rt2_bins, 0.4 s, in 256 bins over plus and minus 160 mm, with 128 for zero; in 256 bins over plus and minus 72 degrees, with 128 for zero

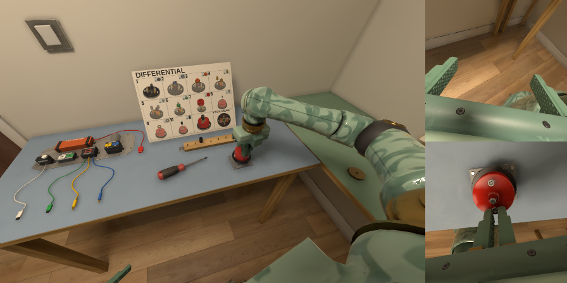R 448 -317 881, 1 1 -100, -9 -100 -1, 8. L 290 134 698, 45 -73 -52, -82 -57 9, 110. Base. Camera 160 -36 1323, 63 -32 -71, -45 -89 0

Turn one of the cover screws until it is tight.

0 131 131 128 128 129 41 240 128 128 128 128 128 128 0 128 128 128
